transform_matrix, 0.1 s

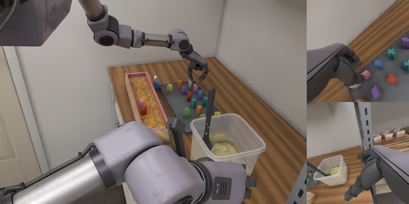R 393 -232 297, 4 73 -68, 99 -12 -7, 96, tips 15 -12 123, 26 105 124, 5 106 125, -16 106 122, -40 102 103. L 508 513 92, 0 -1 -100, -99 -11 0, 30, tips 15 -24 125, 23 -70 125, 5 -70 125, -11 -40 66, -27 -38 59. Base. Camera 255 -588 698, 4 83 -56, 100 -3 3
right matrix: 0.136 0.990 0.043 0.393 0.671 -0.124 0.731 -0.232 0.729 -0.071 -0.681 0.297; gripper: 0.096; thumb: 0.015 -0.012 0.123; index: 0.026 0.105 0.124; middle: 0.005 0.106 0.125; ring: -0.016 0.106 0.122; little: -0.040 0.102 0.103
left matrix: 0.113 -0.994 -0.002 0.508 -0.994 -0.113 -0.009 0.513 0.009 0.002 -1.000 0.092; gripper: 0.030; thumb: 0.015 -0.024 0.125; index: 0.023 -0.070 0.125; middle: 0.005 -0.070 0.125; ring: -0.011 -0.040 0.066; little: -0.027 -0.038 0.059
base: 0.000 0.000 0.000

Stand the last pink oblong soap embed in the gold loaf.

right matrix: 0.137 0.990 0.041 0.393 0.670 -0.123 0.732 -0.232 0.729 -0.072 -0.680 0.297
left matrix: 0.115 -0.993 0.000 0.511 -0.993 -0.115 0.001 0.515 -0.001 0.000 -1.000 0.070; index: 0.022 -0.070 0.125; ring: -0.012 -0.041 0.066; little: -0.027 -0.038 0.060
